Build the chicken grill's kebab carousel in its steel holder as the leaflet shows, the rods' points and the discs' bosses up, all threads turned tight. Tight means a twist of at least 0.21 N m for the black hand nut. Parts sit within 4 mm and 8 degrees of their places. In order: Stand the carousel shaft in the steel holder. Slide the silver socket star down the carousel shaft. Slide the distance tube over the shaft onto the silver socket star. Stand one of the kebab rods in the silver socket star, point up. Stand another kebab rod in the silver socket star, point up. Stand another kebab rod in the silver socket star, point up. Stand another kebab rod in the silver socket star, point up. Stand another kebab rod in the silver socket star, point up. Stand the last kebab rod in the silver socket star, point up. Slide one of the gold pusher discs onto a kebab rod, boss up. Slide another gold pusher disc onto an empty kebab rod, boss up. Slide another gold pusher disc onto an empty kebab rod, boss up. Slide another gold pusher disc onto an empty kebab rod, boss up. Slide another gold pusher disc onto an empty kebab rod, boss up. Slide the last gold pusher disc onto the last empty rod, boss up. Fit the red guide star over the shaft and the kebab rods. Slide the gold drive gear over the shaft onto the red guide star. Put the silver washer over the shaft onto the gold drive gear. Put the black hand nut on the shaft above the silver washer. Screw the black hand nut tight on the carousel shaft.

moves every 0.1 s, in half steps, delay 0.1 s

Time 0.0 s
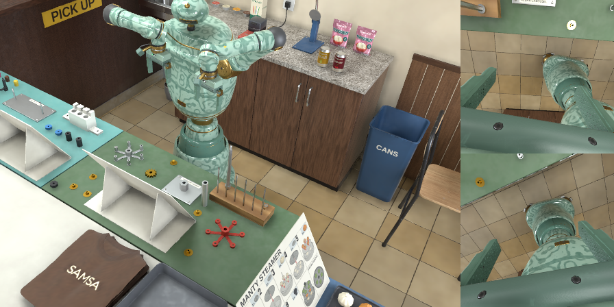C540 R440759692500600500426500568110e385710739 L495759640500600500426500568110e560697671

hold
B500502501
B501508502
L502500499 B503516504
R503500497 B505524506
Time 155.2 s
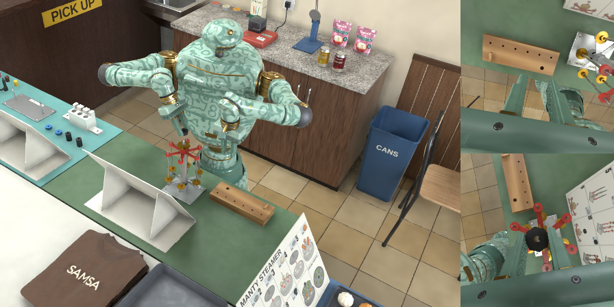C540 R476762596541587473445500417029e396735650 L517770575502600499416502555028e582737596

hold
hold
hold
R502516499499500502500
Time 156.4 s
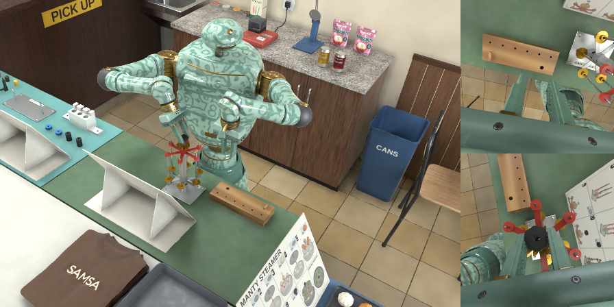C540 R475771596540586470445497417028e395741650 L517770575502600499416502555028e582737596

hold
hold
hold
R502490499
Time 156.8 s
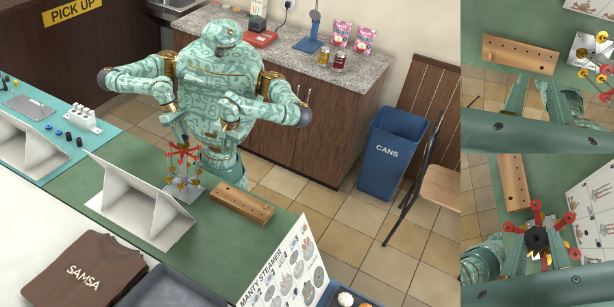C540 R475771596540587470445497417029e395741650 L517770575502600499416502555028e582737596

R502466499
R502442501
R501446504
R501464502
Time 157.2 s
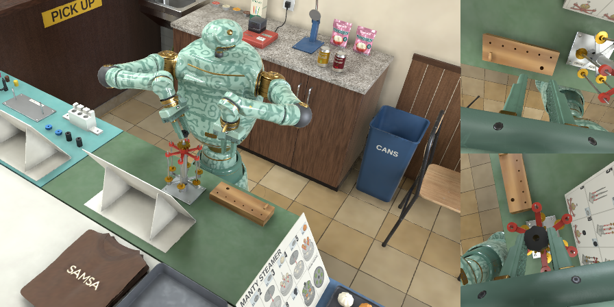C540 R476765595540587471445498417029e396737650 L516770575502600499416502555028e582737596

hold
hold
hold
hold
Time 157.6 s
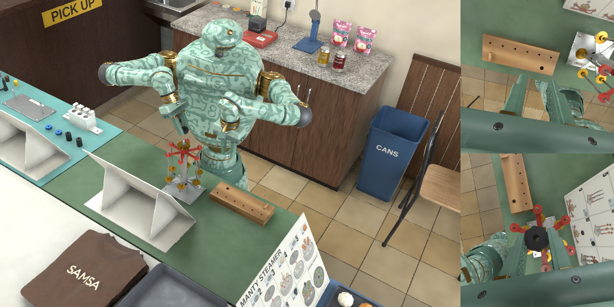C540 R476761595540587471445498417029e396734650 L516770575502600499416502555028e582737596

hold
R499500502
hold
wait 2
R500516500495500489500
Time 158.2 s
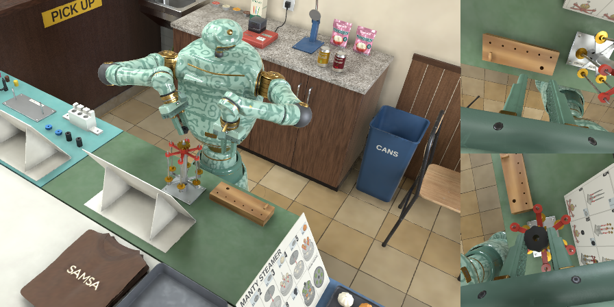C540 R476761596540587471445498417029e396734650 L516770575502600499416502555028e582737596

R500532500489500476500
R499538502485500471500
R499532502486500473500
R501518502490500482500
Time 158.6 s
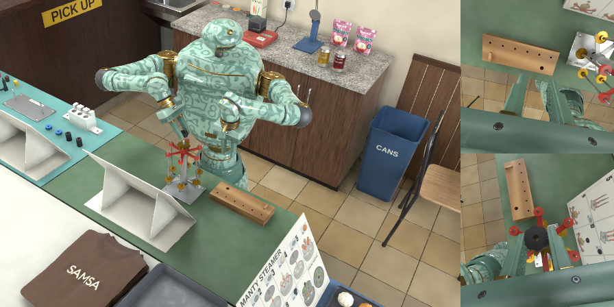C540 R475766595551579465445499417029e391744654 L516770575502600499416502555028e582737596

R501506502
hold
hold
R500506500
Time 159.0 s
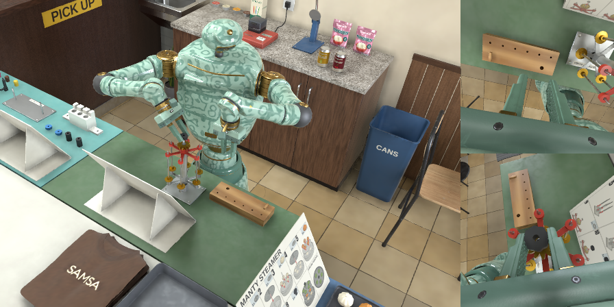C540 R475769596557573462445500417029e388750657 L517770575502600499416502555028e582737596

R500514500502500499500
R501516502
R501514502
R501512502
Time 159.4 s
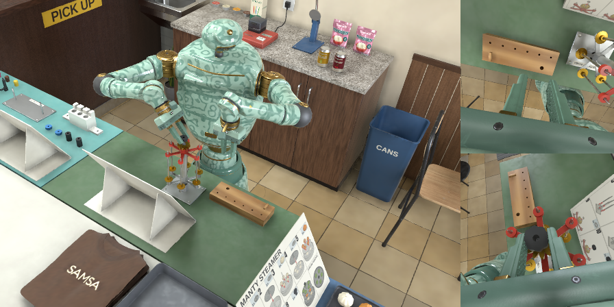C540 R475771595557573463445501417029e388752657 L516770575502600499416502555028e582737596

R501512502
hold
hold
hold
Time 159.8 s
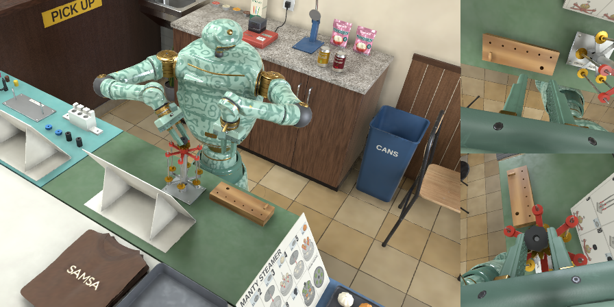C540 R475773595557573462445500417029e388753657 L516770575502600499416502555028e582737596

hold
hold
hold
R501502502500500500513
hold
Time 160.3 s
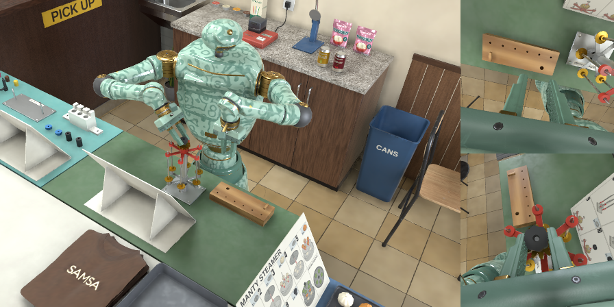C540 R475773595557573462445500417029e388753657 L516770575502600499416502555028e582737596

hold
hold
R500498500503500503500
R500498500508500514500
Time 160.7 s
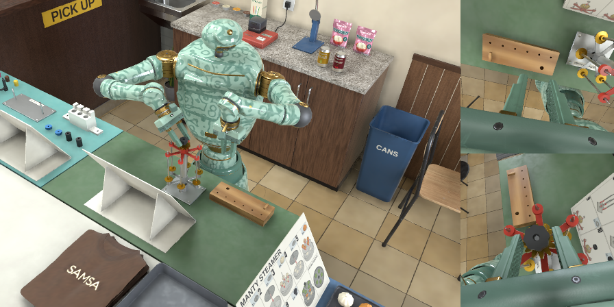C540 R475774596557573462445500417042e387753657 L516770575502600499416502555028e582737596

R500500500514500525500
R500500500517500528500
R498498501519500530500
R497498503519500530500
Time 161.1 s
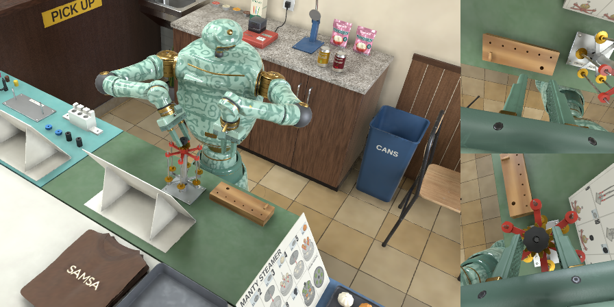C540 R475774595546584470445500417042e392746652 L517770575502600499416502555028e582737596

R499498502517500528500
R499498502517500528500
R498498501517500528500
R498496501517500530500
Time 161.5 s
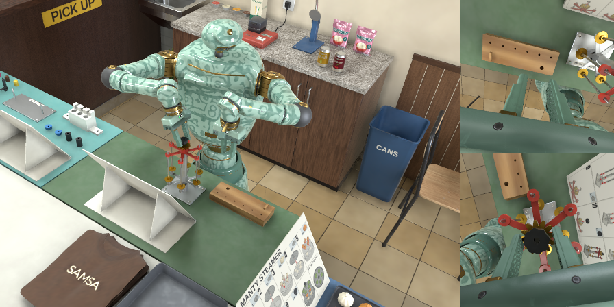C540 R475774596530593480444500417042e401735646 L516770575502600499416502555028e582737596

R499496502517498530500
R499496502517498528500
R499496502516488525500
R501498502509448516500
